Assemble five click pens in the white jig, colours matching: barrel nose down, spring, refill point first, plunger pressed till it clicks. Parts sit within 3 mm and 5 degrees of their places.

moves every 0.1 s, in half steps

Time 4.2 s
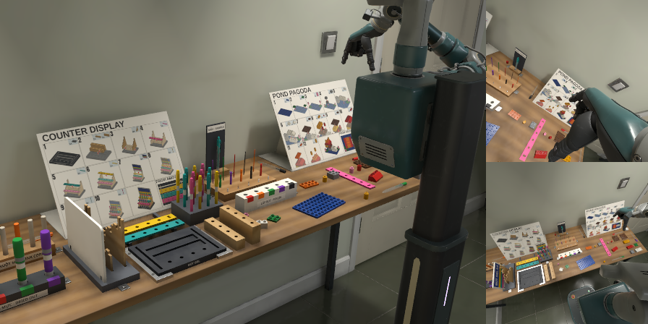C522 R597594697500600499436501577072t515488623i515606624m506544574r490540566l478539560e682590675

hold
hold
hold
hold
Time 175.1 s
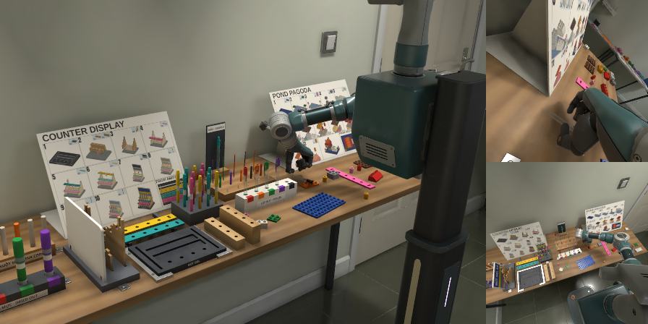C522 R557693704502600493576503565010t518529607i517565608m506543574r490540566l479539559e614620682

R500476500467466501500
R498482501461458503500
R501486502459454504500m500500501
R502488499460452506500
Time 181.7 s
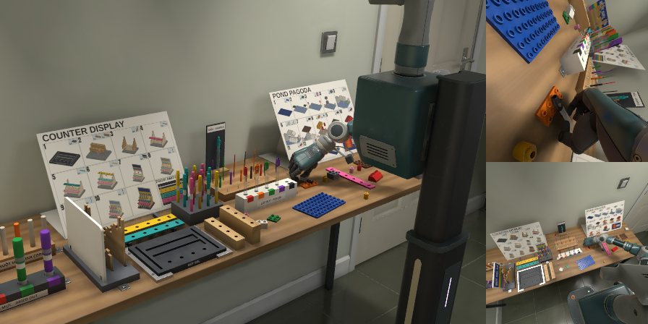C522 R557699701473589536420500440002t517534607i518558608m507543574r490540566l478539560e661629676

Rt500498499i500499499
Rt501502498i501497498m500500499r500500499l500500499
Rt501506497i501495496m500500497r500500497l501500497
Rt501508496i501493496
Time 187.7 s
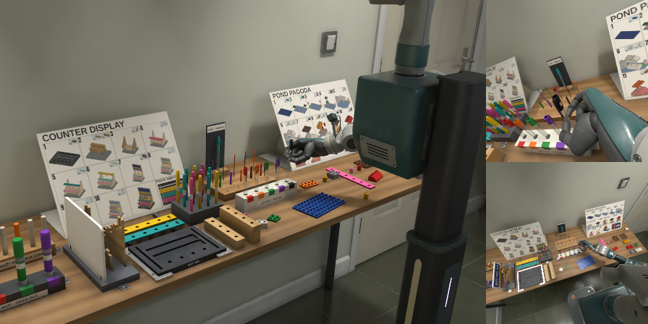C522 R543669667426554458451500587001t517534606i519556608m507544564r490543557l478542552e673648654

R498506497509500491500
R498508497508500494500
R498514497507500495500
R498520497504500495500
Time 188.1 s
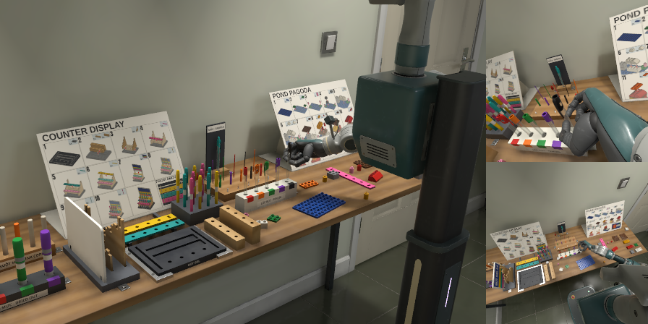C522 R543671667429559461451497587001t517534606i519556608m507544564r490543557l478542552e672650654

R500522497
R500524497502500499500
R500528497
R499532498t502503499m500500501r500500501l501499500
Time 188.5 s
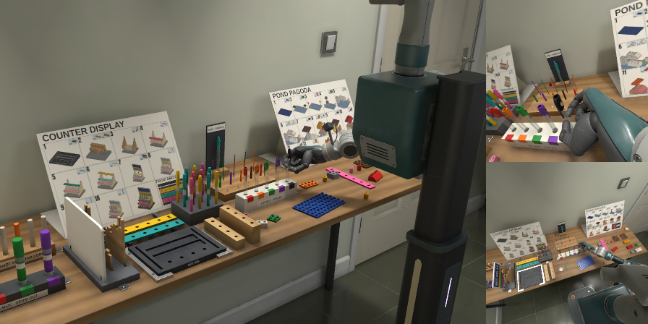C522 R543677668430560462451497587001t517534606i519556608m507544564r490543557l478542552e671651652

R499534498
R500530497
R500518497
hold
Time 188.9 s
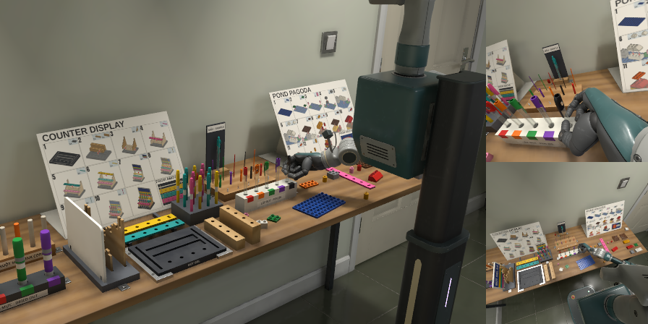C522 R543682668429560462451497587001t519534606i519556608m507544565r490543558l478541552e671653650

hold
hold
Rt500501500i500498499
Rt499500500i500499500
Rt500499500i500501500
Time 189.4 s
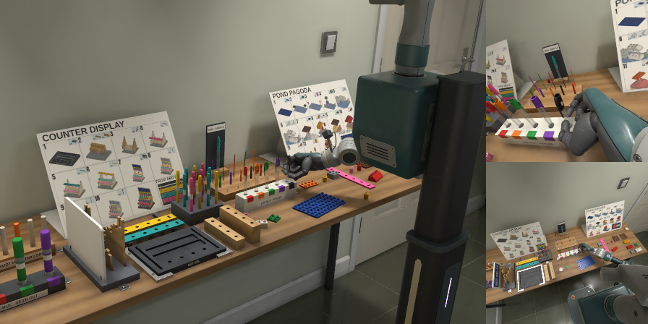C522 R543682668429560462451497587001t519534606i519556608m507544565r490543558l478541552e671653650

Rt500498500i500502500
Rt500497500i500503499
Rt500497500i500503500
Rt500492501i499509500m500499504r500500502l500499502
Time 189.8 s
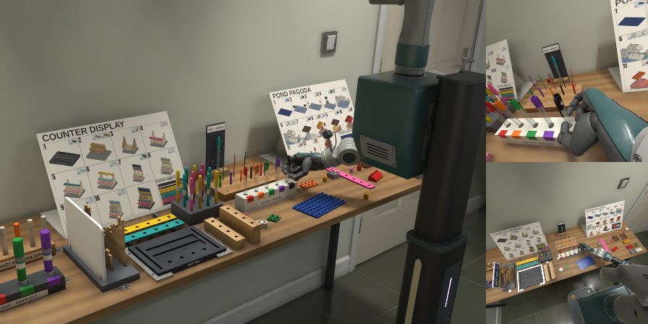C522 R543682668430560462451497587006t519531606i519559608m507544565r490543558l478541552e671653650

Rt499494501i499509500m500500506r500501503l500499504
Rt499497500i499506500m500500506r500498505l500499503
Rm500500505r500499503
R507496500r500499502l500500502
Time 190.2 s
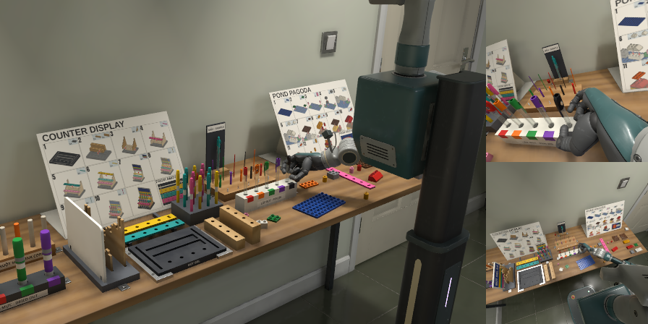C522 R543682668430560462451497587015t518525607i518568608m507544572r490541562l478540555e671653650

R520492508m500500502r500500502
R527488518502498499500t500505500i500495500r500499504l501499504
R524488527505496497500r500499503
R512490531512490489500i501495500
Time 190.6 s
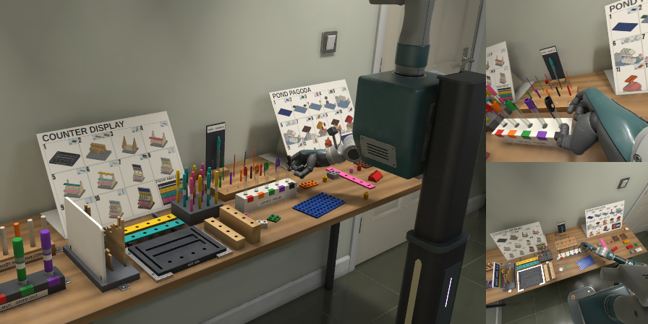C522 R548681672431561462449497586010t518529607i518564608m507544574r490541566l479539559e675647654

R498494528523478477500t500502500
R488494525531468468500t500502500
R485494520533462467500t500502500i500499500
R483496517531458468500t500500499i500497499r500500499l500501499
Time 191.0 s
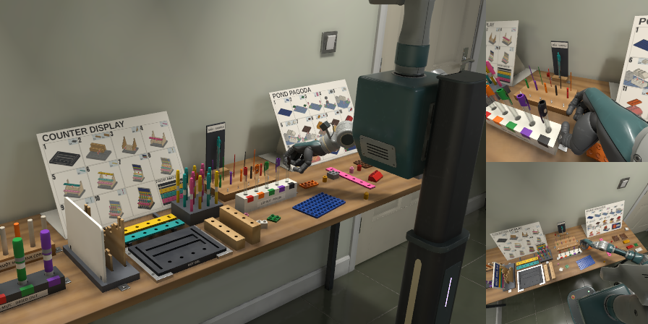C522 R547681678454581464431492572006t518532607i518561608m507544574r490540566l479539560e669636668

R482496513531454471500t500501500i499500500r500499500l500501500
R480496509529452475500
R480496509525450477500t500501500i500501500
R479498508523446481500
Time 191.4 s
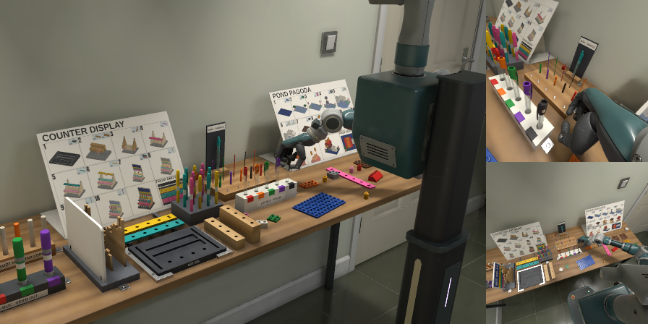C522 R544681681483594471409496541005t518533607i518561608m507544574r490540566l479540560e657629677

R479498505523444484500r500501500
R478500503521444488500
R477500502519444492500
R478502501518442495500
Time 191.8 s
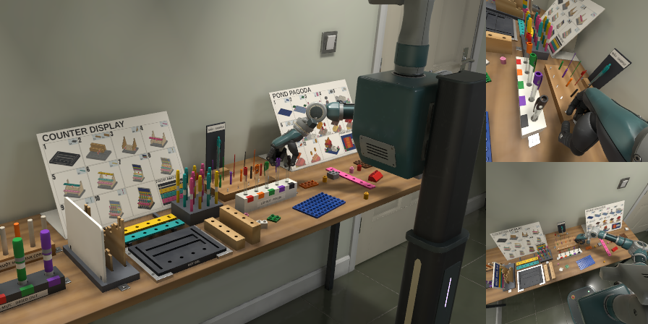C522 R540682683502598483400502500004t518533606i518561607m507544574r490540566l479540560e645627681

R480500499518440497500
R480500499516440501500
R480502499515440504500
R478504501513440508500
